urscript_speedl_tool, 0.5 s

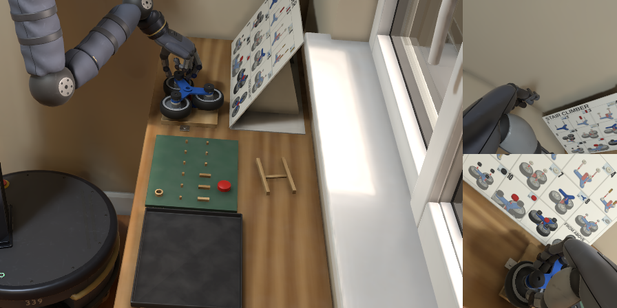R -58 978 1532, -1 100 0, 100 1 3, 35, tips 15 22 124, 24 71 125, 7 72 125, -10 40 65, -22 39 58. L 101 503 1657, 0 100 0, -97 0 -24, 96, tips 15 12 123, 21 -106 124, 4 -106 125, -13 -107 122, -28 -104 102. Camera 1815, 5 63 78, 100 -8 0

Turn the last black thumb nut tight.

speedl(in_tool([0.001, -0.001, -0.001, 0.01, -0.02, -1.97]), a=5) # right
rq_move(164) # right
set_thumb([0.000, 0.000, 0.000]) # right
set_index([0.000, 0.000, 0.000]) # right
set_middle([0.000, 0.000, 0.000]) # right
set_ring([0.000, -0.001, 0.002]) # right
set_little([0.001, 0.000, 0.003]) # right
speedl(in_tool([0.000, 0.000, 0.000, 0.00, 0.00, 0.00]), a=5) # left
rq_move(0) # left
set_thumb([0.000, 0.000, 0.000]) # left
set_index([0.000, 0.000, 0.000]) # left
set_middle([0.000, 0.000, 0.000]) # left
set_ring([0.000, 0.000, 0.000]) # left
set_little([0.000, 0.000, 0.000]) # left
